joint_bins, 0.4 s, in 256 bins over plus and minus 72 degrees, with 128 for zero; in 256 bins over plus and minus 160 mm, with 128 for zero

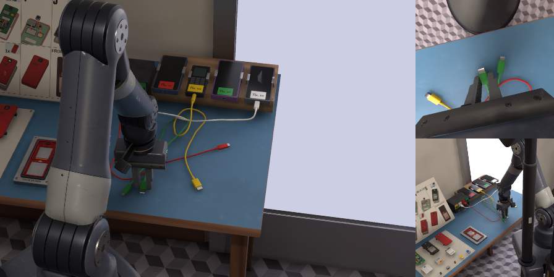R joints -29 35 113 0 32 169, 357 163 12, 0 0 -100, -64 77 0, 16. Torso joints 517. Base. Camera -308 -680 1193, 52 50 -70, 70 -71 1

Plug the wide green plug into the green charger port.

128 126 127 128 132 123 0 128 128 128 128
